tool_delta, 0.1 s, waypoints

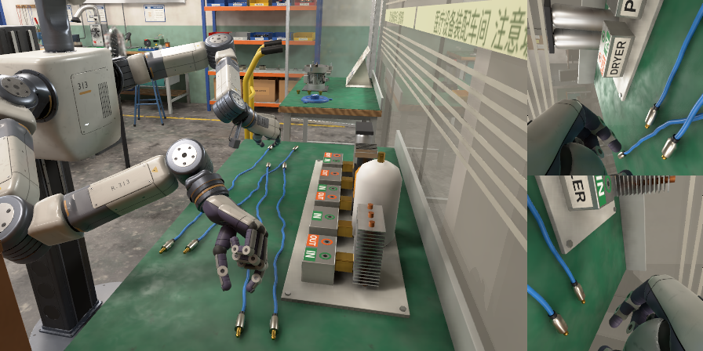R -40 393 502, -8 71 -70, 99 0 -11, 12, tips 15 28 124, 15 65 125, 6 44 74, -9 40 66, -21 39 60. L 13 394 1208, 4 71 70, -100 0 6, 12, tips 15 -28 124, 15 -66 126, 6 -43 75, -10 -40 67, -21 -39 60. Base. Camera 1278, 0 38 92, 100 0 0

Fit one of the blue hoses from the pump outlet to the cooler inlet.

R509500509499500501501t500499500i500501500m500500500r500500500l500500500 L509500510500500500501t500500500i500499500m501500500r500499500l501501500 B500500500
